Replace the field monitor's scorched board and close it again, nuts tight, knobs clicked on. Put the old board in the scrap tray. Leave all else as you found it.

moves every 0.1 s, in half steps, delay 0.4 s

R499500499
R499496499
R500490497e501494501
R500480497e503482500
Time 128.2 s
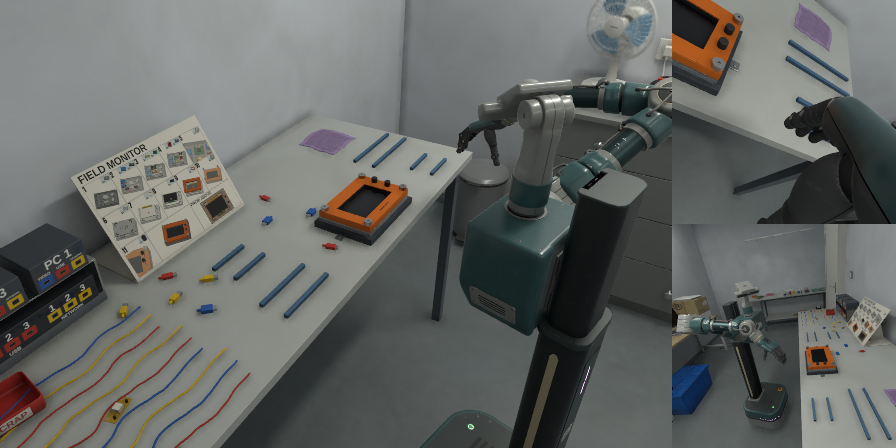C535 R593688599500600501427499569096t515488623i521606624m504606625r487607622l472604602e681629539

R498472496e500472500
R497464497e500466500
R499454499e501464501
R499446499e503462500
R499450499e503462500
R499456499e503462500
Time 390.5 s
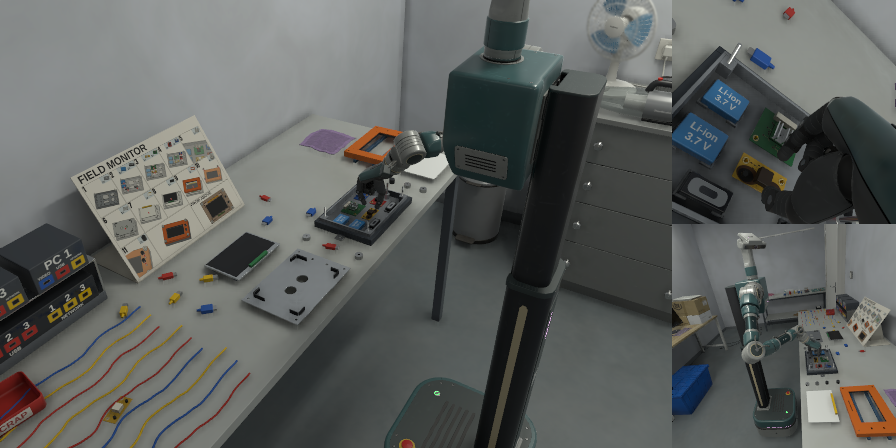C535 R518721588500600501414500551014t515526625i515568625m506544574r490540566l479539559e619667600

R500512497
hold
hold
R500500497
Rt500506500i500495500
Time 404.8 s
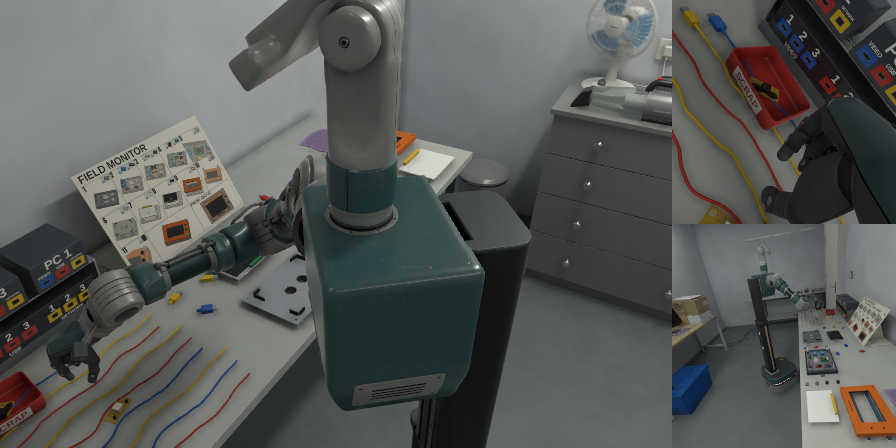C535 R381709420497600500401497515015t515526624i515568625m506543574r490540566l478539559e469663473

R507522498
hold
hold
hold
hold
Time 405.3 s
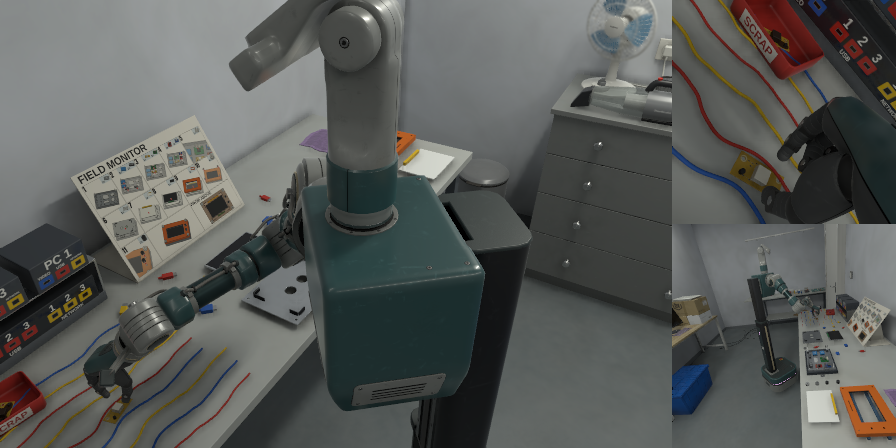C535 R389723421500600500403500525015t515526624i515568625m506543574r490540566l478539559e475668471

hold
R500498497
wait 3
R500510497500502500500
R497522497e496506493
R497522497501502501500e497506494
R500516497e498504496
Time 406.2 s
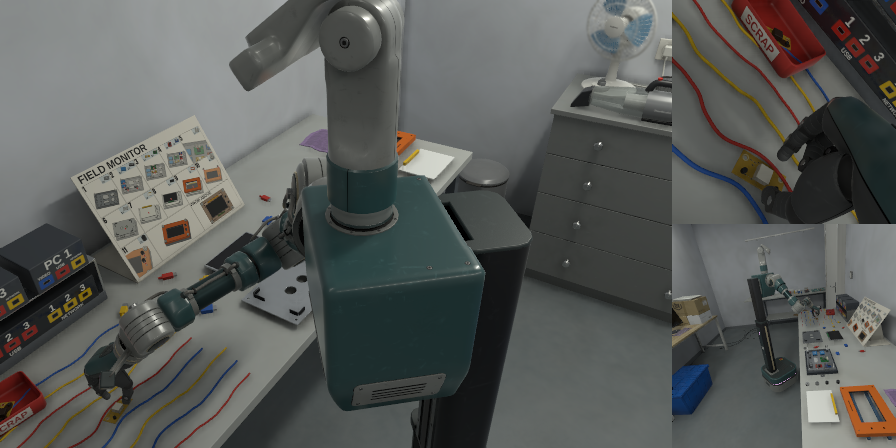C535 R389723421500600500403500525015t515526624i515568625m506543574r490540566l478539559e475668471

R503514497
R501512499
R503508500
hold
hold
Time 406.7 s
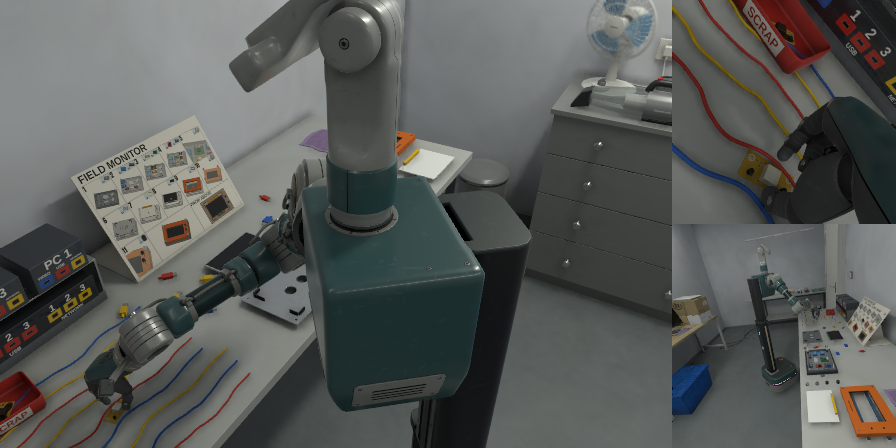C535 R388727420500600500404500526015t515526624i515568625m506543574r490540566l478539559e474670469

R501498499t500502500i500497500
Rt500505500i500495500
Ri500495500
Rt500504500i500495500
Rt500504500i501495500
Ri501494500
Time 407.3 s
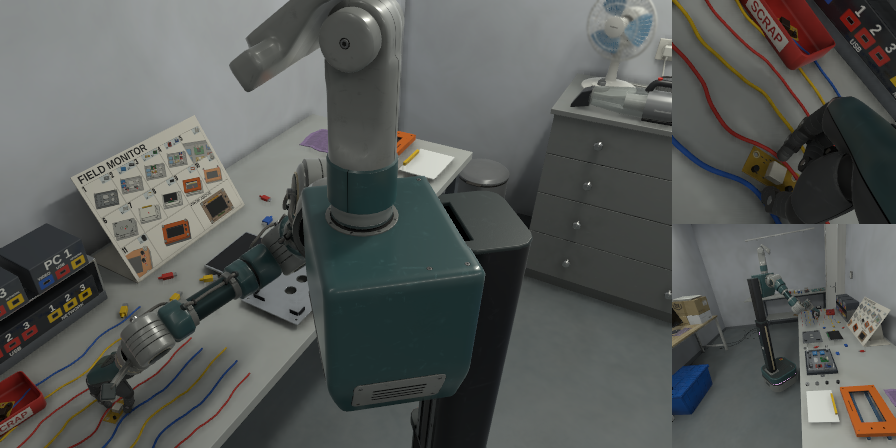C535 R388729420500600501404500526011t515528624i515566626m506543574r490540566l478539559e474670469

Ri501494500
Rt500503499i500496498r500500499
Rt501508498i501493497m500500498r500500497l500500499
Rt501513496i501490496m500500497l501500497
Rm500500497r500500497
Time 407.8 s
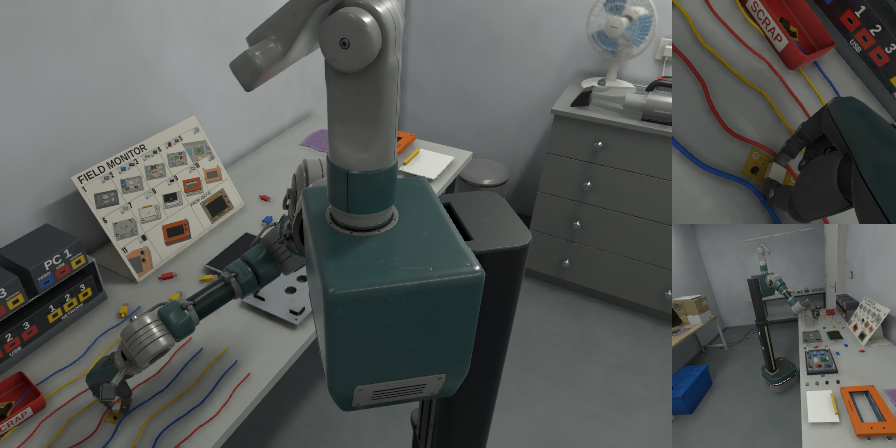C535 R388729420500600501404500526005t515531625i516560626m506543574r490540566l478539559e474670469

Ri502489496m500500497r500500497l501501497
Ri502488496m500500497r500500497
Rm500500497r500500497l500500498
Rm500500497r500500497l500500498
hold
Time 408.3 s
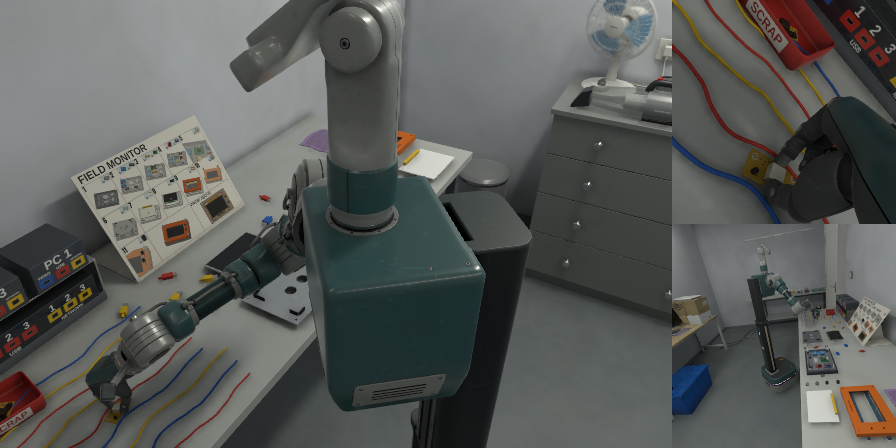C535 R388729420500600500404500526003t515533624i516559625m506543571r490540563l479539556e474670469

R507500498m500500497r500501498l500501498
R511498497
R513494495m500500497r499501498l500501498
R510488495
R507472496
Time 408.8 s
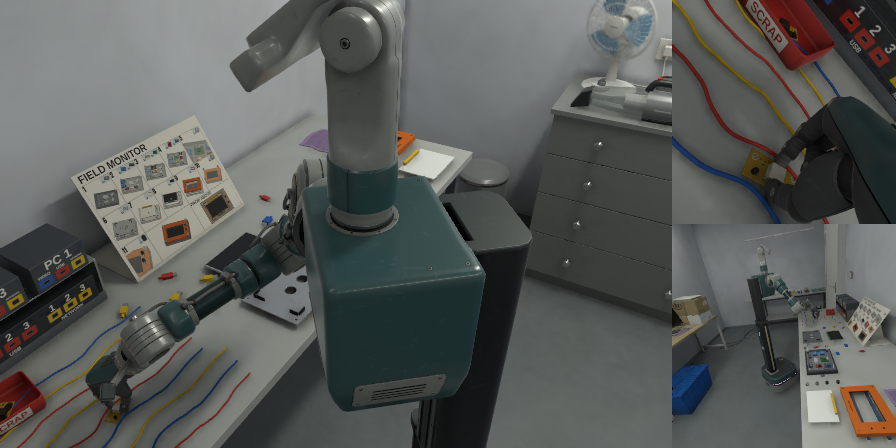C535 R388729420500600501404500526003t515533624i516559625m507544567r491540559l479540553e475670469

R504456498m500501499r500502499
R501440499
R501430499
R501430499
R503440497
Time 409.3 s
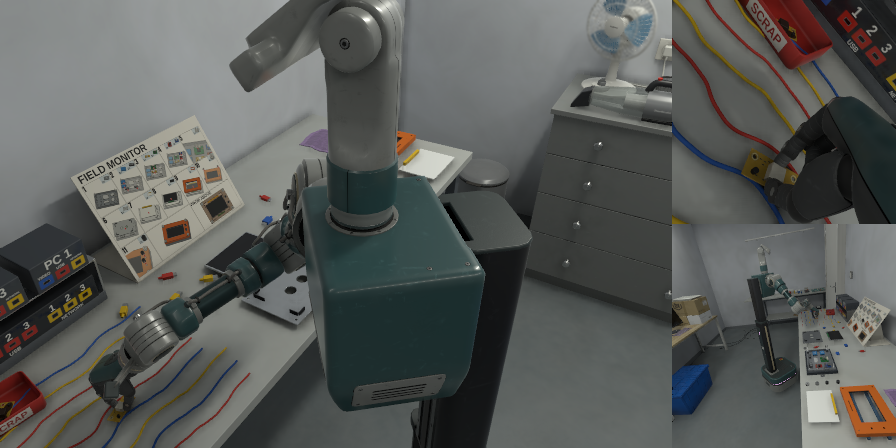C535 R390724420500600501404500526003t515533624i516559625m507544563r490542556l478541551e475669471

R501458499
R501476499
R503490497
hold
hold
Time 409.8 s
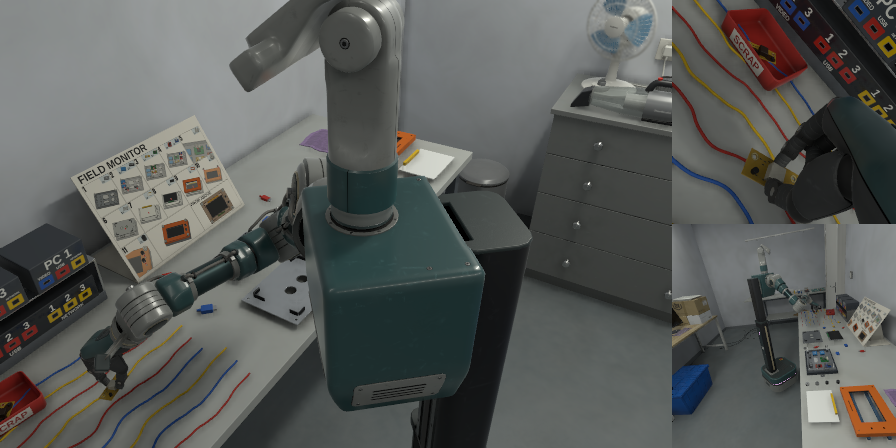C535 R390709420500600501403499526004t515533624i516559625m507545563r490543556l478541551e472665473

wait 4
R504500498
hold
hold
hold
B499499499
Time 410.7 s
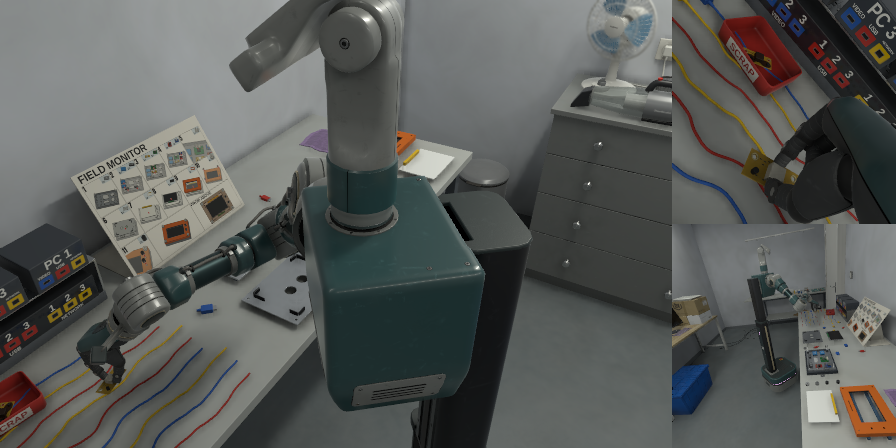C535 R390707419500600501403500526004t515533624i516559625m507545563r490543556l478541551e472665473

B498496497
B497491494
B495487491
B493482487
B492478484
B490474482
